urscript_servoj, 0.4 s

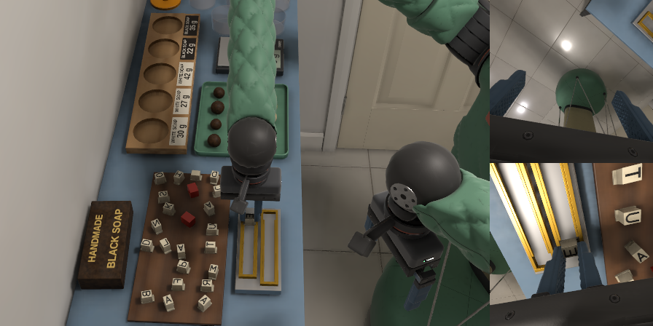R joints 124 30 -124 112 -68 66 2, 694 -65 41, 0 0 -100, 92 -39 0, 17. L joints 125 56 -99 121 -63 98 -115, 595 242 250, 0 0 -100, 0 -100 0, 110. Torso joints 493. Camera 974 611 1038, -24 -61 -76, -93 36 1
servoj([2.1566, 0.5230, -2.1637, 1.9611, -1.1876, 1.1516, 0.0354]) # right
rq_move(216) # right
servoj([2.1835, 0.9794, -1.7213, 2.1041, -1.1020, 1.7080, -2.0094]) # left
rq_move(0) # left
set_torso([0.493])

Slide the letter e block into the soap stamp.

servoj([2.1499, 0.5126, -2.1607, 1.9535, -1.1883, 1.1494, 0.0393]) # right
rq_move(255) # right
